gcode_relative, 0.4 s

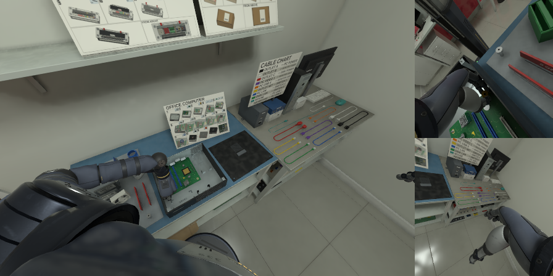R 410 -409 434, 0 0 -100, 100 0 0, 96, tips 15 -12 123, 21 106 124, 4 106 125, -13 107 122, -28 104 102. L 285 321 43, 16 13 -98, 77 61 21, 10, tips 16 -34 123, 23 -59 124, 5 -60 124, -10 -42 56, -22 -42 51. Base. Camera 122 29 787, 60 24 -76, 37 -93 0

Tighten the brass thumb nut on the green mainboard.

T2 G91 G1 X-0.5 Y0.2 Z0.6 A0.0 B0.0 C3.5 S8.8
T2 M100 (thumb) 1.6 24.9 10.0
T2 M100 (index) 1.5 -9.5 3.0
T2 M100 (middle) 0.0 -11.8 4.9
T2 M100 (ring) 0.1 1.5 0.1
